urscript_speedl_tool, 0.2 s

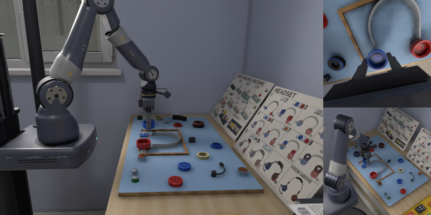R -55 332 1000, -1 100 0, 5 0 -100, 57. Base. Camera 409, 0 25 97, 100 -1 0

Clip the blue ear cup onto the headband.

speedl(in_tool([-0.070, -0.002, 0.031, 0.00, 0.00, 0.00]), a=5)
rq_move(150)
set_base([0.000, 0.000, 0.00])
